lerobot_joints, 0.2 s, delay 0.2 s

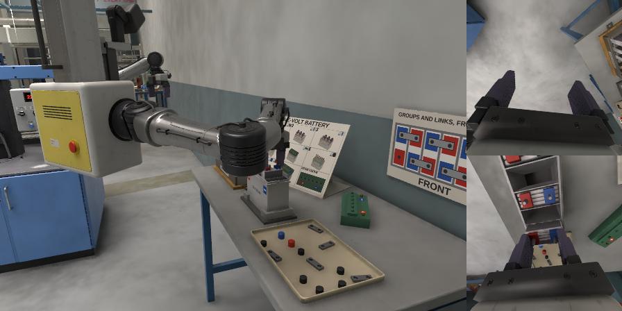R joints 107 105 -100 124 91 -96 -32, 299 -521 184, 3 3 -100, 78 -63 0, 45. L joints 99 39 -71 88 97 -115 52, 548 233 368, 0 0 -100, 0 -100 0, 94. Torso joints 281. Base. Camera -563 -929 477, 81 52 -27, 54 -84 -3
{"right_j1.pos": 107.0, "right_j2.pos": 104.6, "right_j3.pos": -100.3, "right_j4.pos": 123.6, "right_j5.pos": 90.8, "right_j6.pos": -95.6, "right_j7.pos": -31.6, "right_grip.pos": 48, "left_j1.pos": 99.5, "left_j2.pos": 38.8, "left_j3.pos": -71.1, "left_j4.pos": 88.3, "left_j5.pos": 97.3, "left_j6.pos": -114.8, "left_j7.pos": 52.4, "left_grip.pos": 100, "t1.pos": 281.5, "forward.pos": 0.0, "left.pos": 0.0, "turn_left.pos": 0.0}

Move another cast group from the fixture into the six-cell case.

{"right_j1.pos": 104.4, "right_j2.pos": 105.0, "right_j3.pos": -102.9, "right_j4.pos": 123.5, "right_j5.pos": 88.5, "right_j6.pos": -91.0, "right_j7.pos": -32.1, "right_grip.pos": 38, "left_j1.pos": 99.4, "left_j2.pos": 38.8, "left_j3.pos": -71.1, "left_j4.pos": 88.3, "left_j5.pos": 97.3, "left_j6.pos": -114.8, "left_j7.pos": 52.4, "left_grip.pos": 100, "t1.pos": 281.6, "forward.pos": -0.1, "left.pos": -0.1, "turn_left.pos": 0.0}
